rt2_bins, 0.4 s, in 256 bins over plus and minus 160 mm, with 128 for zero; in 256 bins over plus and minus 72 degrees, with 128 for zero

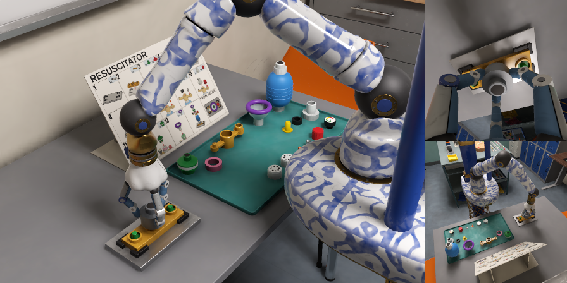R 430 327 73, 0 0 -100, -77 -63 0, 48, tips 0 -29 145, 28 18 146, -28 17 146. Base. Camera -248 896 833, 54 -64 -55, -78 -63 -3

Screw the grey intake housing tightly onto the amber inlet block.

0 127 128 123 128 128 128 195 128 128 128 128 128 128 128 128 128 128 128 128
